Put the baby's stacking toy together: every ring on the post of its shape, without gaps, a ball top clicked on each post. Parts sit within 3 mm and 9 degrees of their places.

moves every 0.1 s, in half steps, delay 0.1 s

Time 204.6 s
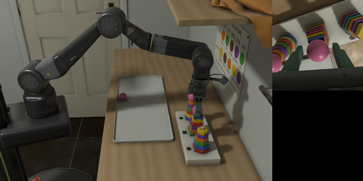C529 R558669499500600500478500402059e474581527

hold
hold
R498474502
R493452505
R474448524
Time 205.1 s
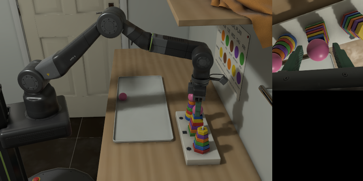C529 R558667499500600500478500402059e473580527

R452464548
R436486567500502498500
R425510576500504498497
R421522579498504498500
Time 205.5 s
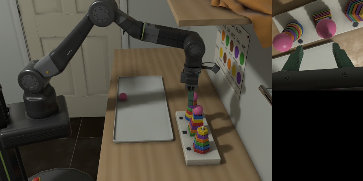C529 R551660506501600500478500402059e465569532

R423524580498502496500
R423526580499502494500
R421528577498504496500
R423528578500504496500
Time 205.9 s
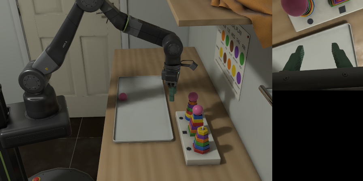C529 R533665525504600499475500403056e453558540

R425530578500504496500
R423530578498504496500
R423530578498504496500
R423530576499504494500
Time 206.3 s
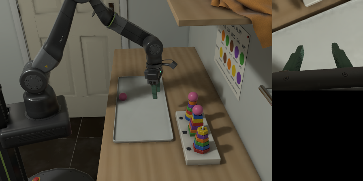C529 R519671539507600498473500404056e444552548

R423530576
R423530576500502496500
R423530576501504494500
R423530576499504494500
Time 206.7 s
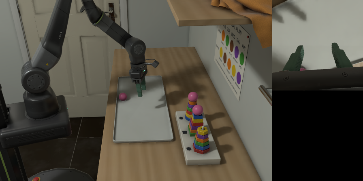C529 R503678556511599496470500405056e436549557

R425530576498504496500
R430528570500502496500
R438524561500502496500
R454516544500502498500
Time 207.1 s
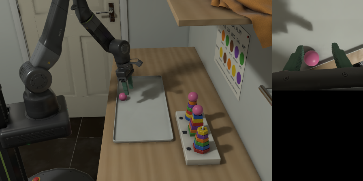C529 R485686574515599494467500405056e431548567

R469510529
R485504513
hold
hold
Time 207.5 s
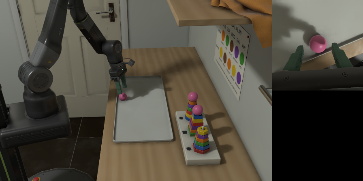C529 R478688582516599494467500406056e428549572

hold
hold
R500500496
hold
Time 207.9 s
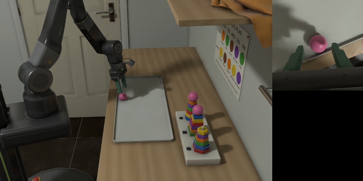C529 R478688582516599494467500406056e428549572

hold
hold
R500526498
R500550498
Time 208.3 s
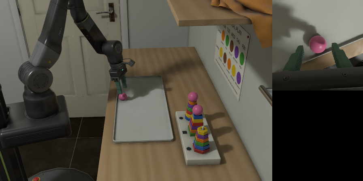C529 R478689581516599494467500406056e428549572

R500552498
R498538498
R496524498
R498514500
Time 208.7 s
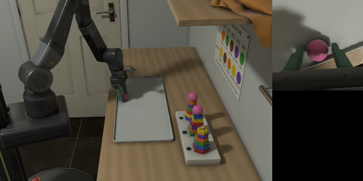C529 R478699581516599494466500406056e436555578

R498506500
hold
hold
R500498498500500498474
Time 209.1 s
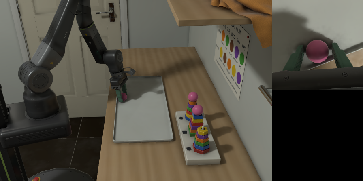C529 R478700581516599494467500406056e438557579

hold
hold
hold
hold
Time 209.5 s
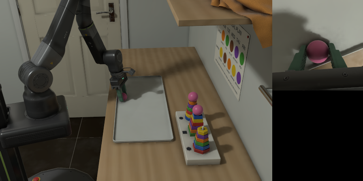C529 R478700581517598494467500406042e438557579

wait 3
R503480494
R509460485
R526448458
R546448436
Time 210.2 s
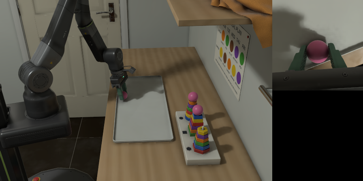C529 R479696580517598494467500406042e435554576

R555452423
R557456421
R559458419498502500500
R559458419
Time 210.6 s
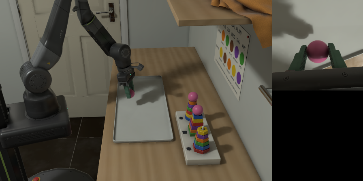C529 R490686565516599495467501406042e435549562

R559460419
R559462419
R559464419
R560466417
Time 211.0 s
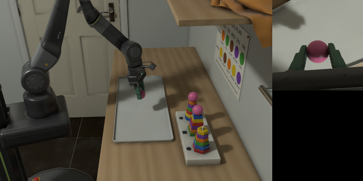C529 R503678547516599494466500406042e436548552

R560466417
R559468419
R557470419
R560470417
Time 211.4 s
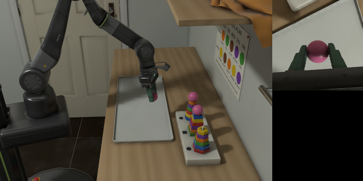C529 R516671529516599494466500406042e441549543

R560470417500502500500
R560472417
R560474417
R560476417
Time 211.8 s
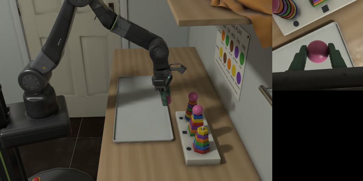C529 R528666514516599494465500406042e448554535

R560478417
R560482417
R562486417
R562490417
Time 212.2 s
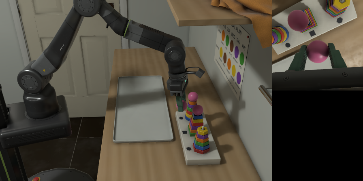C529 R543661493516599494465500406042e456561526

R555498425498502498500
R548504434
R534508453
R521508470
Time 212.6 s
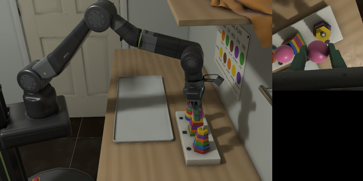C529 R556660476516599494464500407042e466573518

R507504487
hold
hold
hold
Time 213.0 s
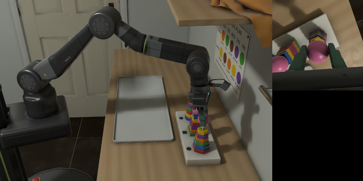C529 R559662472516598494464500407042e469577515

hold
R498498504
hold
R496496504
hold
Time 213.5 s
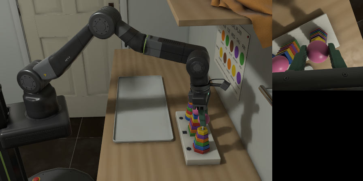C529 R559662473516598494464500407042e469577515

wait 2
R498500502
R498504500
R498508500
R498510502
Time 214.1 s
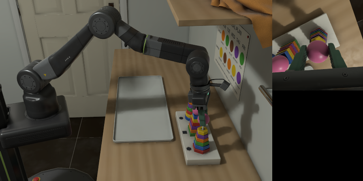C529 R558662473516598494464500407042e469577515

R498510502
R498510502
R498510502
R498510502
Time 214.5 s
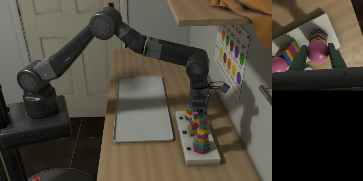C529 R559665473516598494464500407042e470578515

R498508502
R498508502
R498510502
R498510502
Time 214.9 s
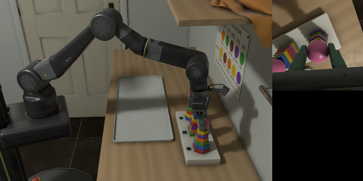C529 R559667473516598493464500407042e470579515

R496508502
R496508502
R496512502
R498518502
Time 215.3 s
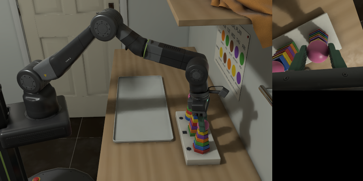C529 R559669473517598493464500407042e470579515

R498520502
hold
hold
R498506502
R498496502
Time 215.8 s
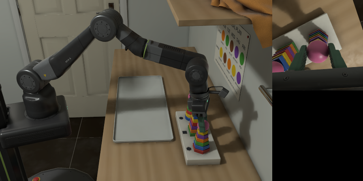C529 R559669472517598493464500407042e471580515

R498494502
hold
hold
R498494502500500500517
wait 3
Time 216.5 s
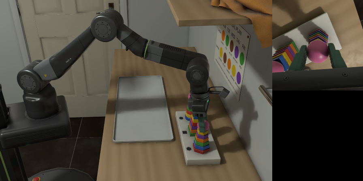C529 R559669472516599494464500407042e471580515

hold
hold
hold
hold
hold
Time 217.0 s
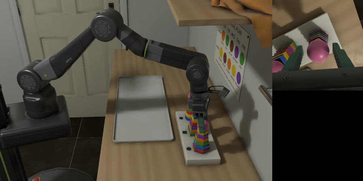C529 R559669473516599494464500407059e471580515

R498474502
R494448501500500500540
R472424502500500500540
R448418501500500500540
